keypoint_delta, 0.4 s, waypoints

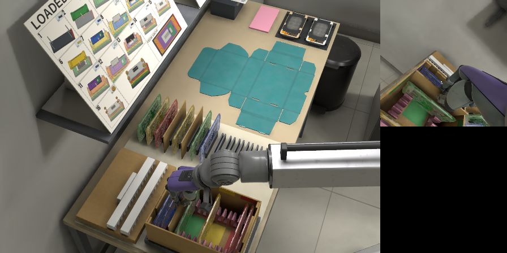R -28 1068 616, 3 100 1, -93 2 36, 0, tips 16 40 122, 24 54 121, 7 53 123, -8 28 65, -17 31 57. Base. Camera 1205, 0 77 63, 100 0 0

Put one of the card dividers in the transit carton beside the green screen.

R500511500t501507497i499498499m499496498r500500499l501500502 B500500500
